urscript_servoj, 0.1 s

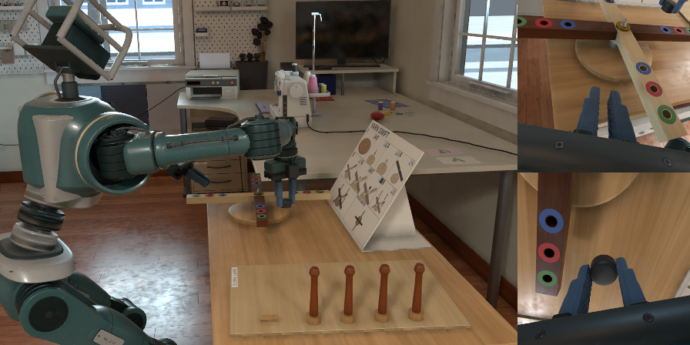R joints 97 36 -103 83 -84 83 -39, 534 -203 96, 0 -2 -100, 99 -10 0, 31. L joints 18 47 -27 122 -115 51 -13, 462 121 86, 50 -69 -52, -80 -59 1, 12. Torso joints 260. Base. Camera -391 -1362 625, 56 78 -29, 81 -59 -1
servoj([1.7009, 0.6342, -1.8032, 1.4461, -1.4605, 1.4402, -0.6756]) # right
rq_move(184) # right
servoj([0.3112, 0.8130, -0.4633, 2.1240, -2.0026, 0.8859, -0.2302]) # left
rq_move(228) # left
set_torso([0.260])
set_base([0.000, 0.000, 0.0000])

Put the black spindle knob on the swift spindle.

servoj([1.6916, 0.5007, -1.7751, 1.3736, -1.4510, 1.4505, -0.6739]) # right
rq_move(255) # right
servoj([0.3120, 0.8138, -0.4622, 2.1233, -2.0004, 0.8848, -0.2314]) # left
